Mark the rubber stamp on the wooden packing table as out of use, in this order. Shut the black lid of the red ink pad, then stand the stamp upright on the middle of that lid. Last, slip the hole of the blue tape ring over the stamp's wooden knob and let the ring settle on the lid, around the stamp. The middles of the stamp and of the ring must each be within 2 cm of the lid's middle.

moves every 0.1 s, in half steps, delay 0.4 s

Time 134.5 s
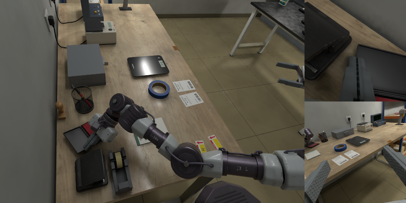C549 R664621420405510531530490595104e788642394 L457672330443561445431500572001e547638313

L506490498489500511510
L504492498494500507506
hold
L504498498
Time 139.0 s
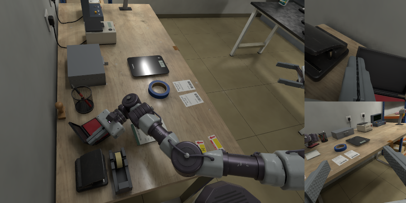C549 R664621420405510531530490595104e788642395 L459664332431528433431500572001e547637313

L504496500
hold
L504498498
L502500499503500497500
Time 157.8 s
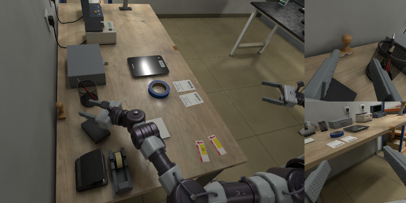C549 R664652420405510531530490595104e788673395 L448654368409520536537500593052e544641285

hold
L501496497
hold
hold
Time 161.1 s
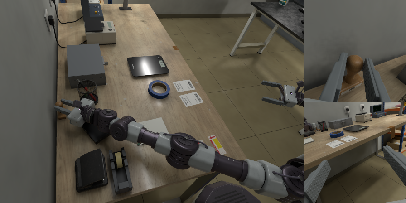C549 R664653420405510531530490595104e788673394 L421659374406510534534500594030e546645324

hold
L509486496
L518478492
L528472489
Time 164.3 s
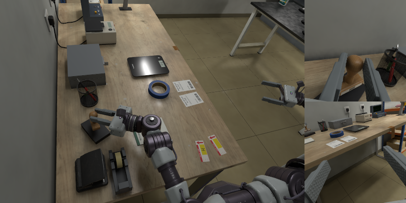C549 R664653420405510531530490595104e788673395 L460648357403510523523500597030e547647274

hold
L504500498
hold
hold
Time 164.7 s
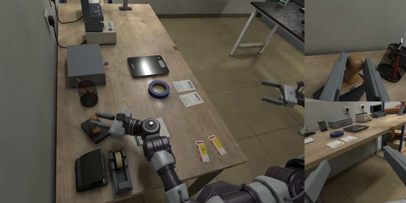C549 R664653420405510531530490595104e788673395 L460653356403510523523500597030e547648273

L502500499500500500516
hold
hold
hold
hold
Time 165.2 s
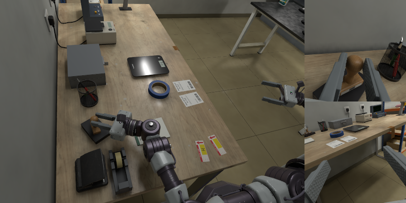C549 R664653420405510531530490595104e788673395 L460653356403510523523500597030e547648273

hold
L509490496
L521480493
L540472503498504501500
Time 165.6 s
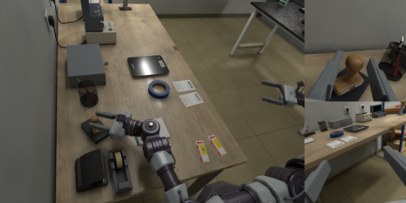C549 R664653420405510531530490595104e788673395 L460654356403510523523500597046e547648273

L560468525496514502500
L573476552493522503490
L575488571490530502500
L575498582488534503500
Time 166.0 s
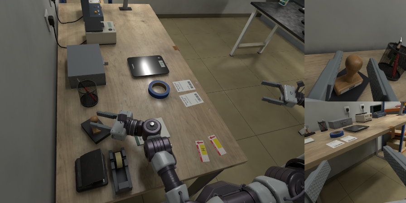C549 R664653420405510531530490595104e788673395 L462652356403510523523500597046e547649272

L577500587488536503500
L580502588487536501500
L582502587487534499500
L584504589487532495500
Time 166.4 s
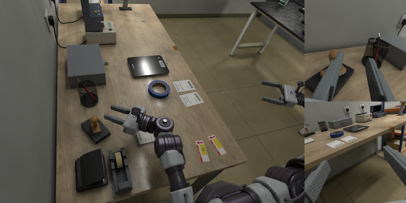C549 R664653420405510531530490595104e788673395 L477648367408510539539506592036e547648272

L583508587487530490500
L583510587486526486500e488450570
L585514584484522483500e492440579
L584512582485518480500e497430588
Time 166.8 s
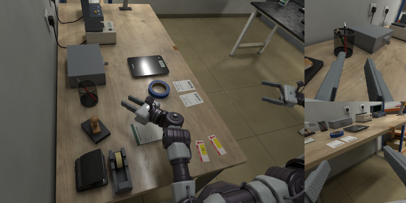C549 R664653420405510531530490595104e788673395 L491649383419514557558513580036e546646276

L586518581485516478500
L585516580484514476500
L586518577483512475500
L585518575482510473500
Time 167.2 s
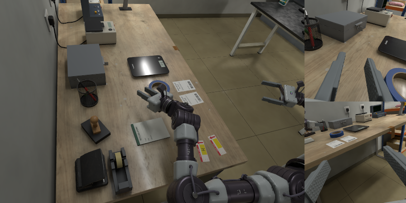C549 R664653420405510531530490595104e788673395 L508651401432526569573515567036e544636289

L579520571484510472500
L568516559486508478500e528462577
L549510540489504485500
L529502523494502492500
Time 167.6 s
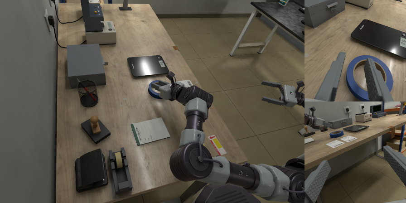C549 R664653420405510531530490595104e788673395 L527656420447546571582508557036e547621313

L514502507498502494500
hold
hold
hold
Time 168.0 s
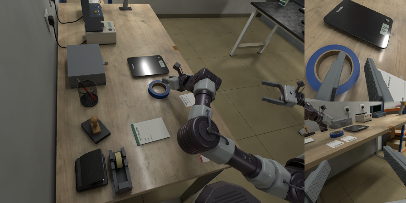C549 R664653421405510531530490595104e788673395 L538659430457559568585501553036e551615323

L498516501
L494534502
L493548503
L493548503
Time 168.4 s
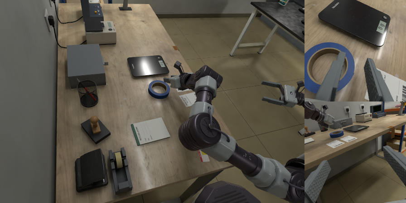C549 R664653420405510531530490595104e788673395 L540660431459560568585500552036e551615325

L497540503
L499528503
L500514500
hold
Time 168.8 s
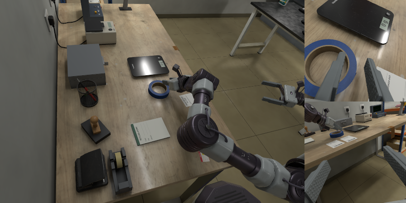C549 R664653421405510531530490595104e788673395 L539666432459560568585500552036e550618325

hold
L502496499500500500464
hold
hold
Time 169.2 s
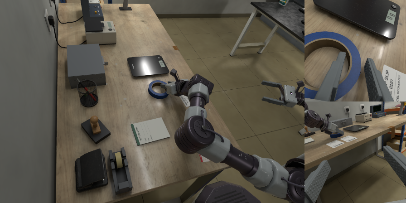C549 R664653420405510531530490595104e788673395 L538672433459560568585500552036e550622326

L501498497
hold
hold
hold
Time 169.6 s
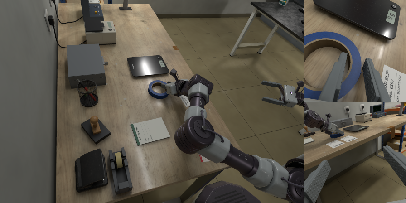C549 R664653420405510531530490595104e788673395 L538672433459560568585500552023e550622326

hold
L501482497
L500462496
L493434488
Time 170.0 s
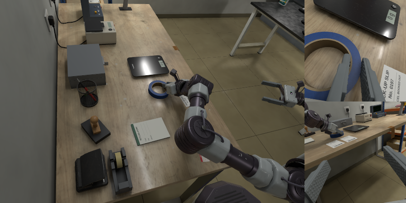C549 R664653420405510531530490595104e788673395 L538672433459560568585500552019e550622326

L482420477e505466481
L458426457
L439444441500498500500
L423466430
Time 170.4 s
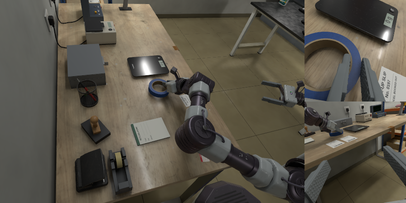C549 R664653421405510531530490595104e788673395 L538666432459561568585500552019e550619325

L420472427
L419476425
L420476427501498502500
L423476428
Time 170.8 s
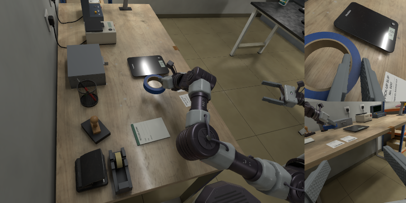C549 R664653420405510531530490595104e788673395 L526654422458561568585499553019e548618314

L422476426498496501500
L422478426e499508466
L422478426e500508468
L423480424501498502500e500510468
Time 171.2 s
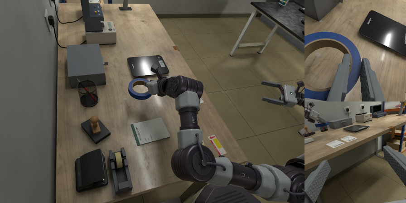C549 R664653420405510531530490595104e788673395 L509650407458560568585499553019e545623301

L424482421
L427486422500496500500
L428490420
L433494422501496502500
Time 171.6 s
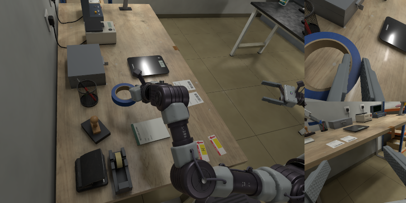C549 R664653420405510531530490595104e788673395 L495646394457561567584500554019e545625295

L442498429
L457500442
L475500461
L490498480498498501500
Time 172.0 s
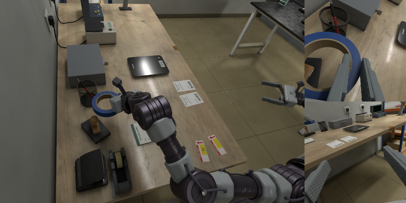C549 R664653420405510531530490595104e788673395 L479644378457561567583499555019e545627290

L499498492
hold
hold
hold
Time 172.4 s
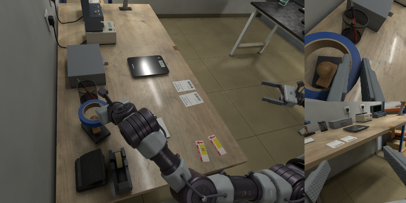C549 R664653420405510531530490595104e788673394 L471645367456560566583499556019e545628288

L499514498
L499534498
L499556498
L501564497
